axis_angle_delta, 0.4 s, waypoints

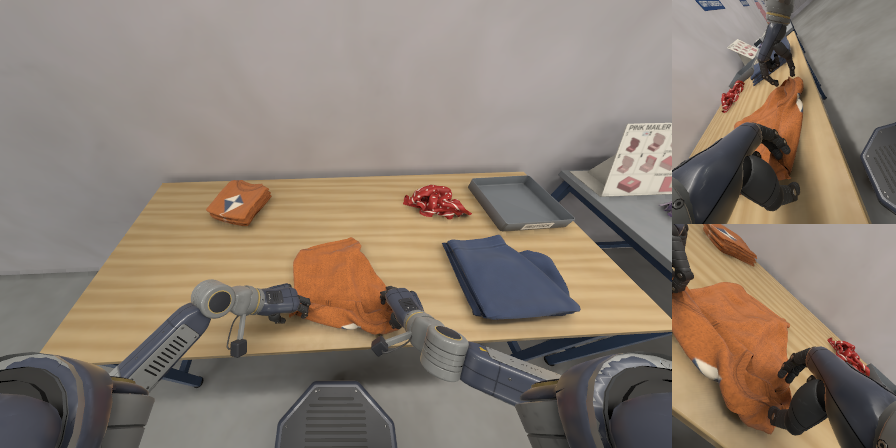R 336 -148 877, 14 3 -99, 98 17 14, 42, tips 15 18 124, 24 75 125, 6 75 125, -10 40 66, -21 39 59. L 327 120 866, 3 -8 -100, -34 94 -9, 42, tips 15 -19 124, 24 -75 126, 6 -75 125, -10 -40 66, -22 -39 59. Base. Head 0 49. Camera 110 0 1504, 66 0 -75, 0 -100 0

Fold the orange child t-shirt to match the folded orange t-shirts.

right position: 3.1 -2.7 5.7; rotation: -0.13 0.46 0.88 7.6; gripper: 4.1; thumb: 0.0 0.0 0.0; middle: 0.0 0.1 0.0; ring: 0.0 0.0 0.0; little: 0.0 0.0 0.0
left position: 3.3 2.6 6.0; rotation: 0.17 0.10 0.98 12.6; gripper: 4.2; thumb: 0.0 0.1 0.0; index: 0.0 0.0 0.0; middle: 0.0 -0.1 0.0; ring: 0.0 0.0 0.0; little: 0.0 0.0 0.0
base: 0.0 0.0 0.0
head: 0.2 0.0
